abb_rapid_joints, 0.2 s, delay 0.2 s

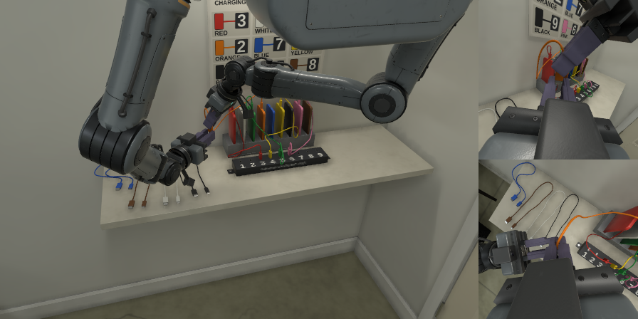R joints 5 -6 -49 87 7 -65 -2, 405 154 996, 36 35 -87, 70 -71 0, 7. L joints -13 27 -23 74 -20 44 6, 395 163 958, 70 -71 1, -71 -70 1, 15. Torso joints 748. Base. Camera -553 337 1514, 80 -23 -56, -27 -96 1
T_ROB_R: MoveAbsJ [4.7,-5.9,-49.2,87.1,6.8,-64.7,-2.0], vmax, fine, tool0;
T_ROB_R: g_MoveTo 7.2;
T_ROB_L: MoveAbsJ [-12.6,27.0,-23.2,73.5,-19.6,43.7,6.3], vmax, fine, tool0;
T_ROB_L: g_MoveTo 15.0;
Set_torso [747.8];
Set_base [0.0,0.0,0.0];

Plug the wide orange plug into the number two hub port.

T_ROB_R: MoveAbsJ [4.1,-5.7,-48.7,88.8,6.3,-65.6,-2.0], vmax, fine, tool0;
T_ROB_R: g_MoveTo 40.2;
T_ROB_L: MoveAbsJ [-12.3,26.9,-23.3,73.3,-19.6,43.7,6.3], vmax, fine, tool0;
T_ROB_L: g_MoveTo 0.0;
